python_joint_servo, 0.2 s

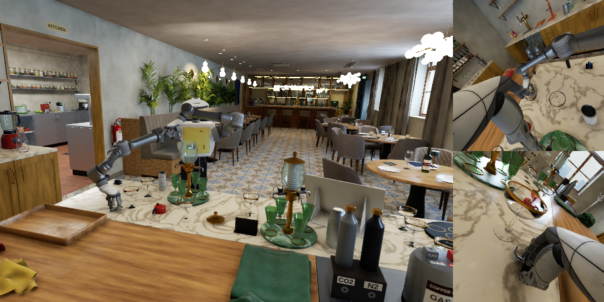R joints 47 66 -46 56 115 -67 -71, 665 -551 16, 0 0 -100, 53 85 1, 26, tips 15 27 134, 26 69 136, 6 71 135, -11 44 65. L joints 105 28 -62 111 87 -67 41, 470 -207 390, 0 0 -100, -34 94 0, 104, tips 9 10 133, 26 -111 135, 6 -112 135, -11 -43 71. Torso joints 693. Base. Camera 2281 -229 702, -96 21 -21, 21 98 3
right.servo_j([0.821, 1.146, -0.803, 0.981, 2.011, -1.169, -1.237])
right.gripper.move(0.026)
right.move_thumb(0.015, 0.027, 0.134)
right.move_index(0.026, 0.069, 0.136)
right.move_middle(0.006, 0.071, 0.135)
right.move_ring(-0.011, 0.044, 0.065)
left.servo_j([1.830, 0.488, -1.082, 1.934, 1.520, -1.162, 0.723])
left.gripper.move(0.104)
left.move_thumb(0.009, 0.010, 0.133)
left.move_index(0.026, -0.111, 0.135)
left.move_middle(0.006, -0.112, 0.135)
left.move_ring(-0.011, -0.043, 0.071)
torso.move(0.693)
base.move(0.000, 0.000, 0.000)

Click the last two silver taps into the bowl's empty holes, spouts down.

right.servo_j([0.820, 1.149, -0.801, 0.984, 2.012, -1.169, -1.235])
right.gripper.move(0.011)
right.move_thumb(0.018, 0.054, 0.125)
right.move_index(0.024, 0.054, 0.131)
right.move_middle(0.006, 0.059, 0.130)
right.move_ring(-0.011, 0.045, 0.062)
left.servo_j([1.830, 0.490, -1.080, 1.934, 1.522, -1.163, 0.721])
left.gripper.move(0.102)
left.move_thumb(0.010, 0.005, 0.134)
left.move_index(0.026, -0.110, 0.135)
left.move_middle(0.007, -0.111, 0.135)
